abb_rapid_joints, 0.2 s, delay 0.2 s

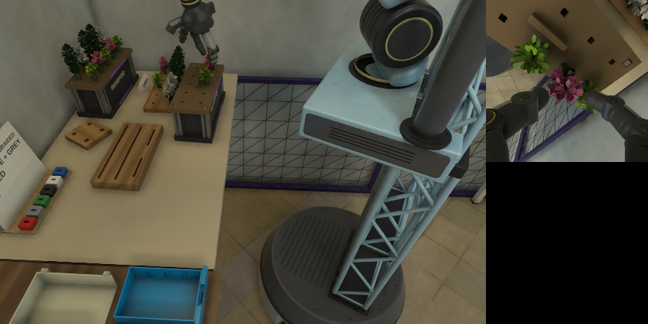R joints -29 34 -34 117 8 37 20, 616 -56 1025, -5 -24 -97, 89 -45 6, 42, tips 0 -34 176, 30 123 159, 0 32 178, -30 124 158. Torso joints 603. Base. Camera 10 777 1521, 35 -62 -70, -87 -49 0
MoveAbsJ [-28.7,34.2,-34.2,117.4,7.6,36.5,19.8], vmax, fine, tool0;
g_MoveTo 42.0;
Set_thumb [0.0,-33.6,176.0];
Set_index [30.3,122.8,158.8];
Set_middle [0.0,31.6,178.3];
Set_ring [-30.3,123.7,157.9];
Set_torso [602.8];
Set_base [0.0,0.0,0.0];

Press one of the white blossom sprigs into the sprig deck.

MoveAbsJ [-28.7,37.5,-34.1,108.6,6.4,42.9,17.1], vmax, fine, tool0;
Set_thumb [0.0,-33.6,176.1];
Set_index [30.3,124.8,156.8];
Set_middle [0.0,31.8,178.3];
Set_ring [-30.3,124.8,156.7];
